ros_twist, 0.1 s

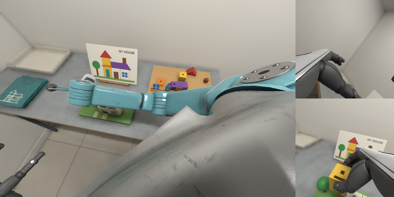R 536 -4 208, 41 37 -83, 67 -74 0, 44, tips 15 15 124, 21 74 125, 4 75 125. L 367 232 277, 69 -73 -1, -71 -66 -25, 96, tips 15 12 123, 21 -106 124, 4 -106 125. Base. Head -38 58. Camera 99 -42 642, 42 -33 -85, -62 -79 0

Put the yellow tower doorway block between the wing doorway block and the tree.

right_twist: {linear: {x: -0.001, y: -0.003, z: -0.123}, angular: {x: 0.00, y: 0.00, z: 0.00}}
right_gripper: {position: 0.030}
right_thumb: {thumb_x: 0.000, thumb_y: 0.000, thumb_z: 0.000}
right_index: {index_x: 0.000, index_y: 0.000, index_z: 0.000}
right_middle: {middle_x: 0.000, middle_y: 0.000, middle_z: 0.000}
left_twist: {linear: {x: 0.000, y: 0.000, z: 0.000}, angular: {x: 0.00, y: 0.00, z: 0.00}}
left_gripper: {position: 0.096}
left_thumb: {thumb_x: 0.000, thumb_y: 0.000, thumb_z: 0.000}
left_index: {index_x: 0.000, index_y: 0.000, index_z: 0.000}
left_middle: {middle_x: 0.000, middle_y: 0.000, middle_z: 0.000}
cmd_vel: {linear: {x: 0.000, y: 0.000}, angular: {z: 0.00}}
head: {pan: 0.00, tilt: 0.00}
